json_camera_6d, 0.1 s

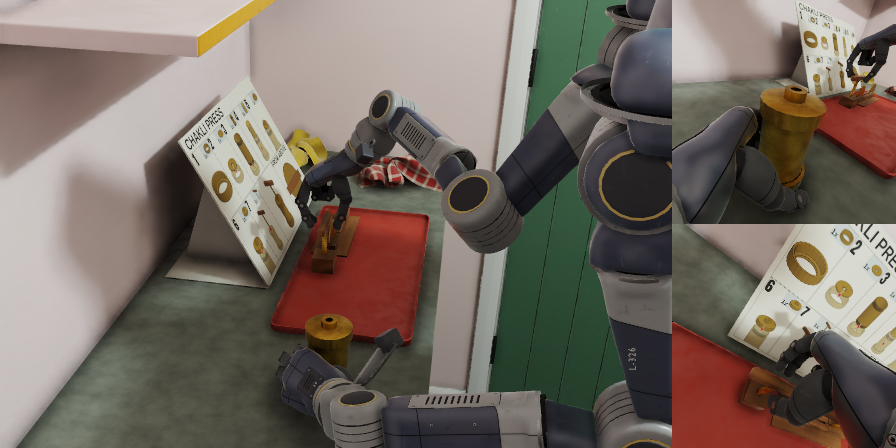R -21 -6 1409, -3 90 43, -97 -14 22, 31, tips 15 24 124, 23 70 125, 6 70 125, -10 40 66, -22 39 60. L -7 216 1129, 25 23 94, 83 44 -33, 77, tips 15 -1 124, 21 -93 125, 4 -92 125, -12 -93 122, -28 -94 108. Base. Camera 1511, 3 -90 -44
{"right": {"position": [-0.021, -0.006, 1.409], "rotation": [-0.256, 0.411, -0.875, -0.966, -0.136, 0.218], "gripper": 0.031, "thumb": [0.015, 0.024, 0.124], "index": [0.023, 0.070, 0.125], "middle": [0.006, 0.070, 0.125], "ring": [-0.010, 0.040, 0.066], "little": [-0.022, 0.039, 0.060]}, "left": {"position": [-0.007, 0.216, 1.129], "rotation": [0.494, -0.865, 0.084, 0.834, 0.444, -0.328], "gripper": 0.077, "thumb": [0.015, -0.001, 0.124], "index": [0.021, -0.093, 0.125], "middle": [0.004, -0.092, 0.125], "ring": [-0.012, -0.093, 0.122], "little": [-0.028, -0.094, 0.108]}, "base": [0.000, 0.000, 0.000]}

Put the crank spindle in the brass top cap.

{"right": {"position": [-0.021, -0.006, 1.409], "rotation": [-0.255, 0.411, -0.875, -0.966, -0.136, 0.218], "gripper": 0.027, "thumb": [0.015, 0.028, 0.124], "index": [0.023, 0.067, 0.125], "middle": [0.006, 0.066, 0.125], "ring": [-0.010, 0.040, 0.066], "little": [-0.021, 0.039, 0.060]}, "left": {"position": [-0.007, 0.216, 1.129], "rotation": [0.494, -0.865, 0.084, 0.834, 0.444, -0.328], "gripper": 0.076, "thumb": [0.015, -0.001, 0.124], "index": [0.021, -0.092, 0.125], "middle": [0.004, -0.092, 0.125], "ring": [-0.012, -0.093, 0.122], "little": [-0.027, -0.094, 0.108]}, "base": [0.000, 0.000, 0.000]}
